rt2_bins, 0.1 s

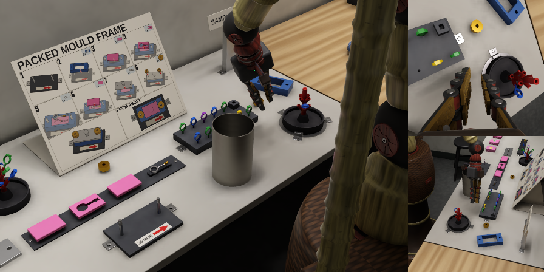R 610 -110 905, 17 -39 -91, -15 -92 37, 18. Camera -471 653 1739, 71 -38 -59, -48 -88 -1

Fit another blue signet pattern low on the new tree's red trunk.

0 132 132 127 133 127 114 221
